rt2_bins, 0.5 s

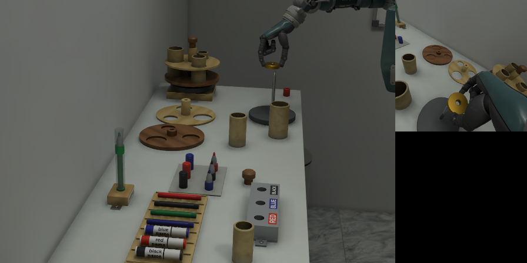R 507 -127 181, -14 24 -96, 86 51 1, 26, tips 15 18 124, 16 74 126, 6 45 62, -10 42 56, -22 42 51. Base. Camera -294 1729 723, 46 -81 -36, -86 -50 2

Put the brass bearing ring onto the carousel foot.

0 120 133 126 129 127 128 225 128 128 128 128 128 128 128 128 128 128 128 128 128 128 128 128 128 128
